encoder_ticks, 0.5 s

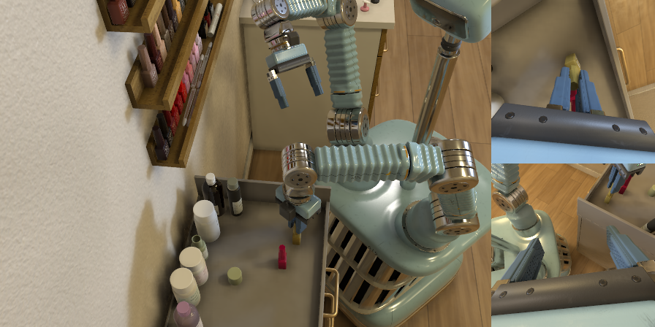R joints -33 -25 -13 97 16 88 114, 284 -171 224, 15 73 -67, 99 -10 12, 94. L joints -34 24 0 76 -17 91 45, 468 37 73, 0 0 -100, -15 99 0, 14. Torso joints 255. Camera 891 519 1101, -33 -54 -78, -80 59 -7
1668,1766,1898,3156,2234,3050,3341,94,1656,2322,2047,2913,1858,3086,2555,14,255

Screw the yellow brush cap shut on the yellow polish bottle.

1668,1767,1898,3155,2234,3051,3341,94,1743,2322,2169,2927,1816,3085,1874,0,255
